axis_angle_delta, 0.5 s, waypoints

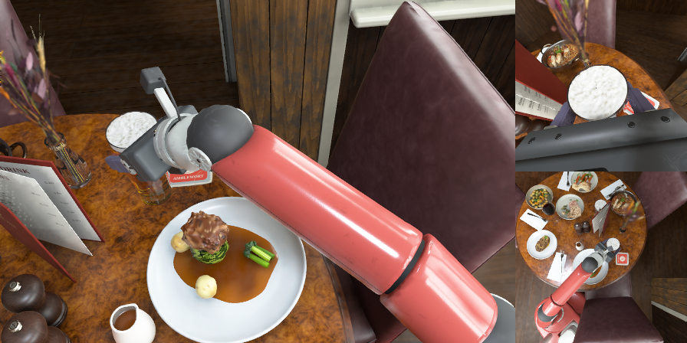R 104 -720 168, 6 -83 -56, -100 -7 0, 77. Camera 304 -291 639, -46 -41 -79, -64 77 -4

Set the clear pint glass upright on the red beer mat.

position: -8.8 -2.7 -1.5; rotation: -0.03 -0.03 -1.00 6.8; gripper: 6.7
